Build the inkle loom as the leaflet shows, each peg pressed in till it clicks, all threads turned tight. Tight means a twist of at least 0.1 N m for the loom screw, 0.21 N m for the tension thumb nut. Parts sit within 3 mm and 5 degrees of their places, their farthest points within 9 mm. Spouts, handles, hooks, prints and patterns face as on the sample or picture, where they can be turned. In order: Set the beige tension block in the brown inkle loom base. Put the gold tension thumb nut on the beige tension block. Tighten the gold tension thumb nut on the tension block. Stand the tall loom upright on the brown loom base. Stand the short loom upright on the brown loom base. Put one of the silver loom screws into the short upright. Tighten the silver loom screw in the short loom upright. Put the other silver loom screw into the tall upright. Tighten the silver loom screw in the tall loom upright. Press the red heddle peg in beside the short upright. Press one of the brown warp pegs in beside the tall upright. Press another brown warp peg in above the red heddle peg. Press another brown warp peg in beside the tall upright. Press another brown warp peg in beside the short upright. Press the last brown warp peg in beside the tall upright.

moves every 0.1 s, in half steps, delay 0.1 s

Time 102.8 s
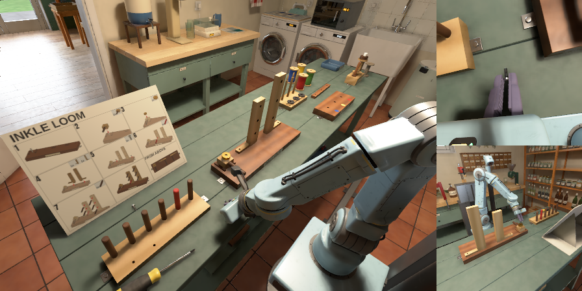C540 R512652356455576546572501569009e599562333

R503496503
R503486503500504500500
R501472504494512505500
R501462510488520514500
R504462516481532521500
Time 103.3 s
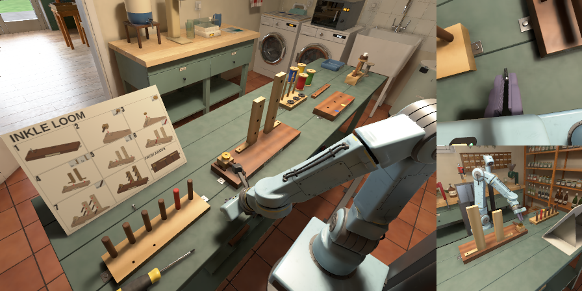C540 R513648357456577547576505564009e602561339

R505468517477540525500
R506472521475544526500
R508474526475544526500
R509476527475544529500
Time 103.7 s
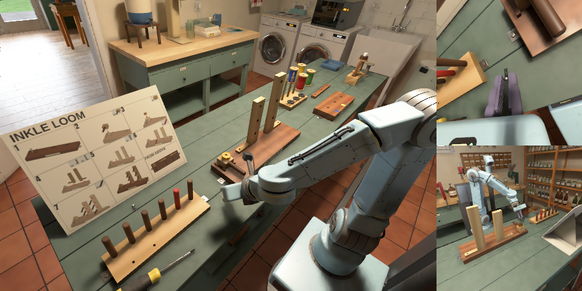C540 R514641361456577546588529537009e607561350

R512478530475544529500
R513480532475544526500
R513482532475544526500
R515482533475544526500
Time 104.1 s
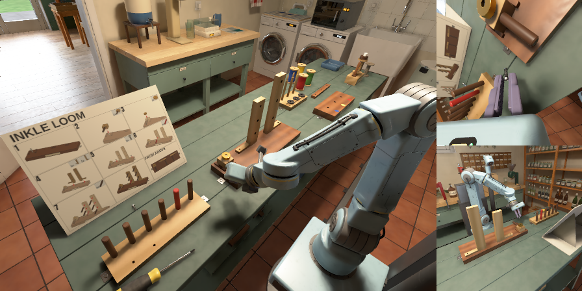C540 R517636368455577546586551499009e613562359

R517482536475544526500
R517484539475546526500e529506525
R516484537475544526500e529506519
R516486537474544527500e529506519
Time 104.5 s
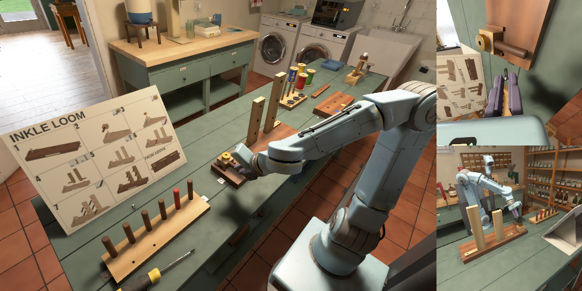C540 R520632376456577546568563461009e619564365

R516488540474544527500e528508518
R514490541475544526500
R513492543475544526500
R511494541475544526500
